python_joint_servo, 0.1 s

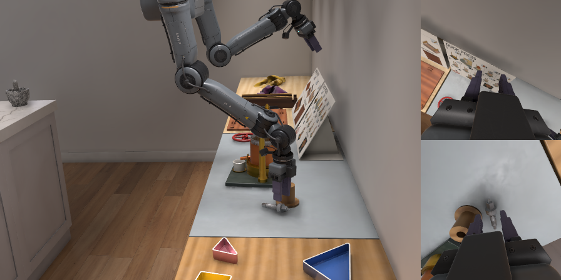R joints 2 -8 10 61 16 -62 10, 370 -244 68, -3 2 -100, -55 -83 0, 42. L joints 8 3 16 115 3 -90 -2, 529 402 476, 52 17 -84, 30 -95 0, 40. Torso joints 729. Base. Camera 356 -1764 758, -14 94 -30, 99 13 -5
right.servo_j([0.028, -0.139, 0.174, 1.067, 0.276, -1.089, 0.176])
right.gripper.move(0.042)
left.servo_j([0.136, 0.056, 0.284, 2.000, 0.054, -1.572, -0.033])
left.gripper.move(0.040)
torso.move(0.729)
base.move(0.000, 0.000, 0.000)

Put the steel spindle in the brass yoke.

right.servo_j([0.030, -0.138, 0.176, 1.062, 0.274, -1.087, 0.176])
